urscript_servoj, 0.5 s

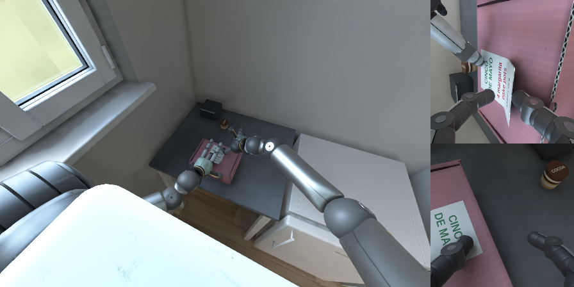R joints 50 1 -71 57 -32 -22 125, 630 201 96, 37 59 -72, 92 -33 20, 59, tips 0 -42 145, 23 103 129, 0 36 147, -23 103 129. L joints -18 33 -29 117 25 -40 22, 498 235 99, 82 1 -57, -57 0 -82, 18, tips 0 20 145, 23 -101 130, 0 -16 147, -23 -103 129. Torso joints 914. Base. Head 26 52. Camera 121 34 784, 55 27 -79, 44 -90 0
servoj([0.8752, 0.0097, -1.2416, 1.0000, -0.5552, -0.3760, 2.1732]) # right
rq_move(135) # right
set_thumb([0.000, -0.042, 0.145]) # right
set_index([0.023, 0.103, 0.129]) # right
set_middle([0.000, 0.036, 0.147]) # right
set_ring([-0.023, 0.103, 0.129]) # right
servoj([-0.3121, 0.5783, -0.5036, 2.0486, 0.4423, -0.6954, 0.3925]) # left
rq_move(219) # left
set_thumb([0.000, 0.020, 0.145]) # left
set_index([0.023, -0.101, 0.130]) # left
set_middle([0.000, -0.016, 0.147]) # left
set_ring([-0.023, -0.103, 0.129]) # left
set_torso([0.914])
set_base([0.000, 0.000, 0.0000])
set_head([0.4540, 0.9090])

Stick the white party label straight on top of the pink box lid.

servoj([0.8748, 0.0055, -1.2492, 0.9857, -0.5446, -0.3779, 2.1640]) # right
rq_move(141) # right
set_thumb([0.000, -0.038, 0.145]) # right
set_middle([0.000, 0.036, 0.146]) # right
servoj([-0.3848, 0.5547, -0.4776, 2.1428, 0.6973, -0.7726, 0.2711]) # left
rq_move(222) # left
set_thumb([0.000, 0.017, 0.145]) # left
set_index([0.023, -0.103, 0.129]) # left
set_torso([0.913])
set_head([0.4527, 0.9079])
